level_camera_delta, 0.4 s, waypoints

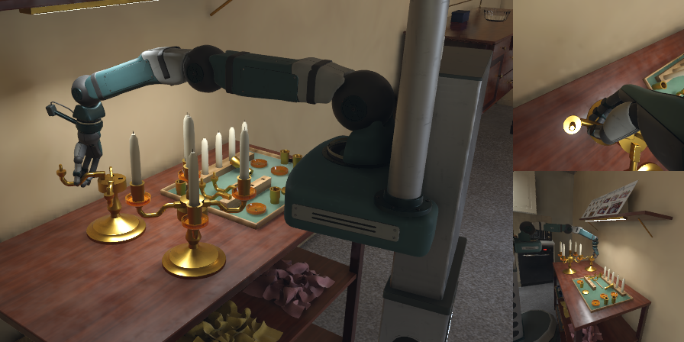R -445 594 1288, -23 81 -55, 18 59 79, 4, tips 15 37 124, 23 56 125, 6 55 125. Base. Camera 1503, 1 40 92, 100 -2 0

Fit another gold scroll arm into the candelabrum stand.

R500506500501498500496t501505499i500497499m500498499 B500500500
